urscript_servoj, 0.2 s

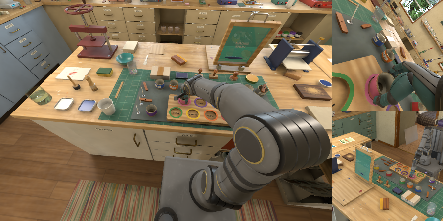R joints 6 2 22 121 -19 21 15, 474 110 63, 3 -11 -99, 97 26 0, 52, tips 13 4 104, 18 69 105, 3 68 105. Torso joints 470. Base. Head 6 54. Camera 12 166 572, 58 6 -81, 10 -99 0
servoj([0.0964, 0.0360, 0.3852, 2.1101, -0.3329, 0.3707, 0.2555])
rq_move(91)
set_thumb([0.013, 0.004, 0.104])
set_index([0.018, 0.069, 0.105])
set_middle([0.003, 0.068, 0.105])
set_torso([0.470])
set_base([0.000, 0.000, 0.0000])
set_head([0.1019, 0.9504])

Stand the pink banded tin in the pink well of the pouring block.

servoj([0.1290, 0.0418, 0.3862, 2.1186, -0.1782, 0.3435, 0.1166])
rq_move(138)
set_thumb([0.013, 0.008, 0.105])
set_index([0.018, 0.067, 0.105])
set_middle([0.003, 0.067, 0.105])
